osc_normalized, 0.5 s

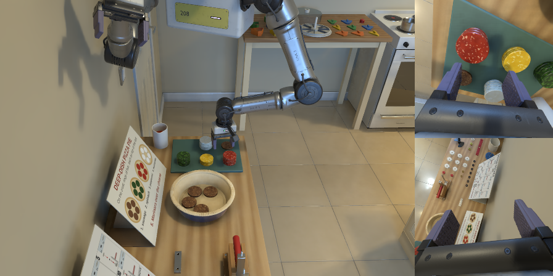R 609 22 727, 64 32 -70, 70 -63 35, 94. L 132 121 99, 1 0 -100, 59 -81 0, 69. Base. Camera 1296 525 1044, -74 -30 -60, -39 92 1

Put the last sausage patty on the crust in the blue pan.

[0.000, 0.000, 0.000, 0.000, 0.000, 0.000, -1.00, -0.506, -0.052, -0.173, -0.001, -0.001, -0.018, -0.48, 0.000, 0.000, 0.000]
